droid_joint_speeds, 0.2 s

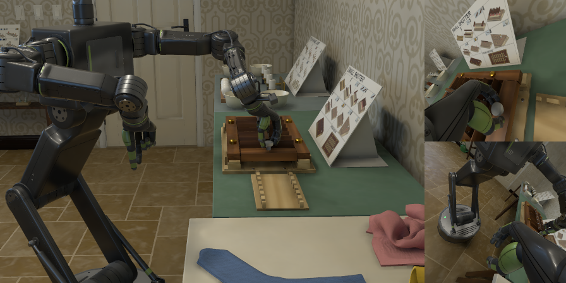R joints 98 58 -107 87 -48 85 81, 424 -281 151, 0 0 -100, -54 84 0, 26, tips 15 26 124, 23 68 126, 7 67 125, -10 41 66, -21 39 60. L joints 89 27 -107 81 64 -96 131, 559 224 79, -1 -1 -100, -27 -96 1, 32, tips 15 -24 124, 24 -70 126, 6 -70 125, -10 -40 65, -21 -39 59. Torso joints 429. Base. Camera 1229 -1243 588, -49 82 -30, 86 51 -2

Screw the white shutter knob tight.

[0.00, 0.00, 0.00, -0.01, 0.00, 0.00, -0.01, 0.73, 0.000, 0.000, 0.000, 0.000, 0.000, 0.000, 0.000, 0.000, 0.000, 0.000, 0.000, 0.000, 0.000, 0.000, 0.000, 0.00, 0.00, 0.00, -0.02, -0.01, 0.01, 0.01, 0.67, 0.000, 0.000, 0.000, 0.000, 0.000, 0.000, 0.000, 0.000, 0.000, 0.000, 0.000, 0.006, 0.002, -0.002, 0.006, 0.000, 0.000, 0.000, 0.00]
